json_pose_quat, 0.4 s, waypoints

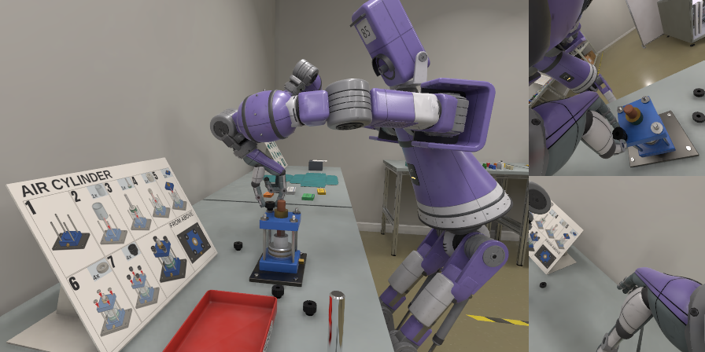R 496 -81 338, 0 0 -100, 100 0 0, 96, tips 15 -12 123, 21 106 124, 4 106 125, -13 107 122. L 509 246 160, 0 0 -100, 100 10 0, 10, tips 15 -29 124, 15 -65 125, 6 -44 73, -10 -41 65. Base. Camera 505 1025 350, 2 -99 -16, -100 -2 0
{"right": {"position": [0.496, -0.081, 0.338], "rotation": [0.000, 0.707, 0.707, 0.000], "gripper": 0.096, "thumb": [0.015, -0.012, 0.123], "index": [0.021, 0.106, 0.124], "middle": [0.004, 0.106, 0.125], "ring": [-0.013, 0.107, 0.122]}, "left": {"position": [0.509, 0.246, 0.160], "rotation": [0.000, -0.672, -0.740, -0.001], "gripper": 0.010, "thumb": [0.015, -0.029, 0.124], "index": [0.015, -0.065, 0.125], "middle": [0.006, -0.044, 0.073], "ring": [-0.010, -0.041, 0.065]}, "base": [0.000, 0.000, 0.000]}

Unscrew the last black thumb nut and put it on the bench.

{"left": {"position": [0.508, 0.246, 0.161], "rotation": [0.001, -0.561, -0.828, -0.001], "gripper": 0.000, "thumb": [0.016, -0.038, 0.121], "index": [0.017, -0.054, 0.122], "middle": [0.006, -0.044, 0.069], "ring": [-0.010, -0.041, 0.060]}}
